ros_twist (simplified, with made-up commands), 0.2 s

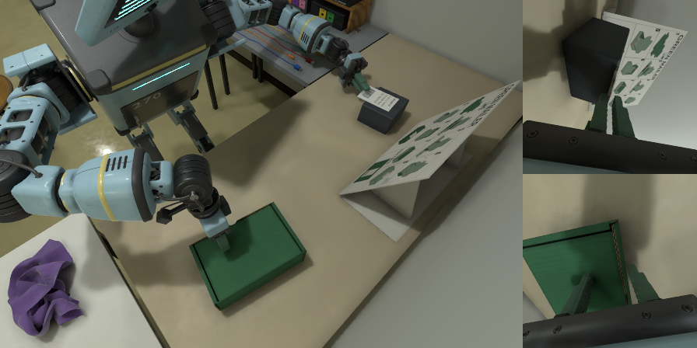R 593 -122 82, 18 -2 -98, -97 14 -18, 54. L 477 560 80, 94 -32 -12, 13 2 99, 9. Base. Camera 862 -187 714, -45 34 -83, 63 77 -3

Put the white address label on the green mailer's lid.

right_twist: {linear: {x: 0.004, y: 0.001, z: 0.001}, angular: {x: -0.01, y: 0.06, z: 0.01}}
right_gripper: {position: 0.054}
left_twist: {linear: {x: 0.000, y: 0.000, z: 0.000}, angular: {x: 0.00, y: 0.00, z: 0.00}}
left_gripper: {position: 0.000}
cmd_vel: {linear: {x: 0.000, y: 0.000}, angular: {z: 0.00}}
